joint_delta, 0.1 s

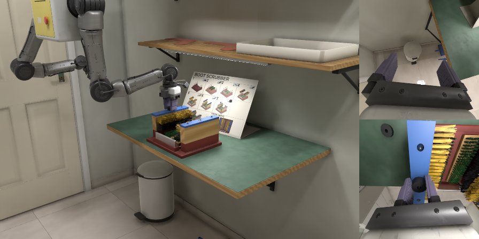R joints -1 -5 22 108 -4 -106 145, 359 -336 155, 0 0 -100, 21 -98 0, 29. L joints -33 13 10 126 -143 48 -28, 318 288 206, 72 -26 -65, -34 -94 -1, 92. Torso joints 608. Base. Camera -617 -1698 638, 57 76 -31, 79 -61 -3

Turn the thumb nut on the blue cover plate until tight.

R514461538503460505616511 L499500500501500500500500 B500500500
